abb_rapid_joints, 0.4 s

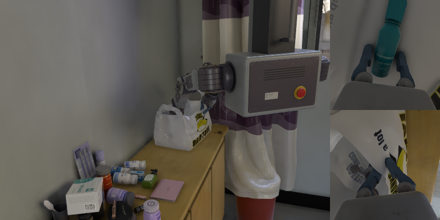R joints 98 -25 8 41 -6 -32 70, 538 66 152, 29 32 -90, -60 -68 -43, 0. L joints 81 2 2 39 -4 -19 144, 568 218 23, 40 -7 -91, -54 -82 -17, 49. Torso joints 427. Base. Camera -928 608 639, 94 -20 -29, -23 -97 -5
T_ROB_R: MoveAbsJ [97.6,-24.6,7.9,40.9,-6.3,-32.5,70.4], vmax, fine, tool0;
T_ROB_R: g_MoveTo 0.0;
T_ROB_L: MoveAbsJ [81.0,2.3,1.9,39.0,-4.1,-18.5,144.1], vmax, fine, tool0;
T_ROB_L: g_MoveTo 48.7;
Set_torso [427.0];
Set_base [0.0,0.0,0.0];

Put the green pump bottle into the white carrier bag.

T_ROB_R: MoveAbsJ [97.4,-24.6,7.8,40.6,-6.3,-32.6,70.3], vmax, fine, tool0;
T_ROB_L: MoveAbsJ [87.0,2.6,1.7,47.1,-4.1,-16.4,143.8], vmax, fine, tool0;
Set_base [-0.1,-0.1,0.0];
